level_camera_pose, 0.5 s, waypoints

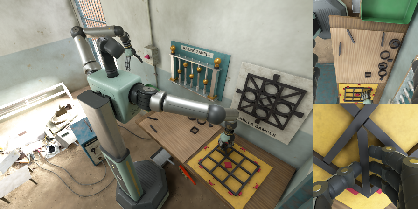R 403 1021 707, -1 100 -4, -99 0 11, 7, tips 0 -14 144, 23 11 146, 0 11 146, -23 11 146. L -246 569 1268, 17 98 -7, 74 -8 67, 126, tips 0 76 145, 23 -74 147, 0 -74 147, -23 -74 147. Base. Camera 1058, -6 63 78, 100 10 0
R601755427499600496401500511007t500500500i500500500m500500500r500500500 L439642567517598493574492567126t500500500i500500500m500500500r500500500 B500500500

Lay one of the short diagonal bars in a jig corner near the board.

R601757427499600497401500511000t500512495i500494497m500493497r500493497 L438642567
